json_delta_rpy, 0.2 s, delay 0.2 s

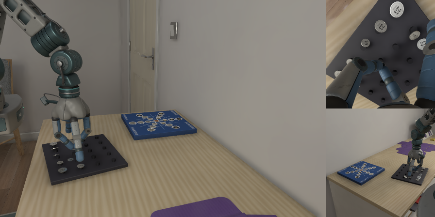R 351 -298 51, 0 0 -100, 100 8 0, 0, tips 0 -7 157, 113 0 147, 0 9 157, -113 0 147. Base. Camera 321 -1077 403, 38 88 -29, 92 -39 3

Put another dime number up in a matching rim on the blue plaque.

{"arm": {"position": {"x": 42.5, "y": 17.6, "z": 2.3}, "ring": {"ring_x": 1.8, "ring_y": 0.0, "ring_z": 1.1}}}
